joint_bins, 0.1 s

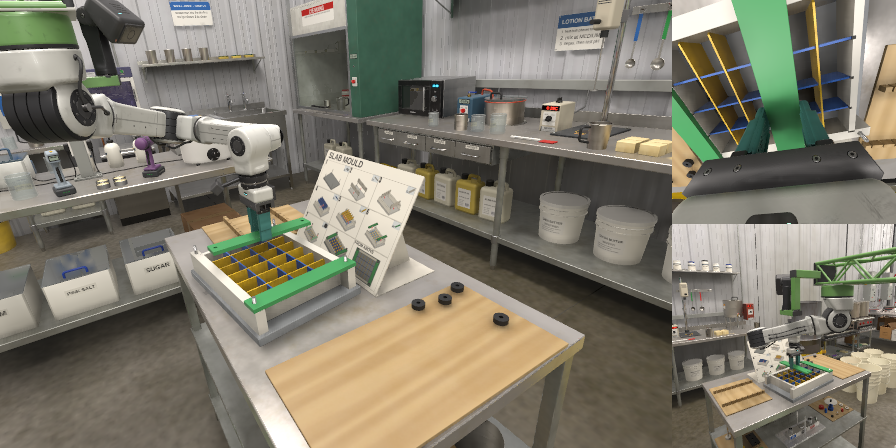R joints -57 78 101 120 -75 -87 -68, 671 -25 138, -2 0 -100, -7 100 0, 43. Torso joints 526. Base. Camera 385 -888 526, 46 79 -39, 85 -53 -7

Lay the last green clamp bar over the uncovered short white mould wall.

113 132 131 131 127 133 138 92 128 128 128 128
